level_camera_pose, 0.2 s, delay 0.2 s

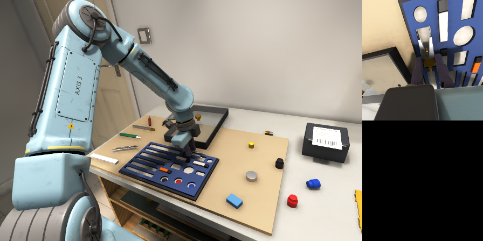R -15 445 599, 12 99 -7, -49 0 -87, 23. Base. Camera 499, -6 48 88, 99 12 0
R496611400512599493451500413023 B500500500

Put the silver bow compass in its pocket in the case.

R496613400511599493451499413000
